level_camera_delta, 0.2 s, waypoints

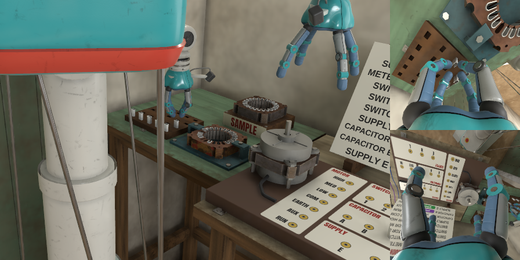R 231 212 780, 0 100 0, -28 0 96, 126, tips 0 -73 123, 72 0 123, 0 72 123, -72 0 123. L -23 469 1205, 2 100 1, 73 0 -69, 19, tips 0 16 123, 16 0 123, 0 -16 123, -16 0 123. Base. Camera 534, 2 40 92, 100 -6 0

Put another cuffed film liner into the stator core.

R500500500 L500517499500500501501t500500500i500500500m500500500r500500500 B500500500
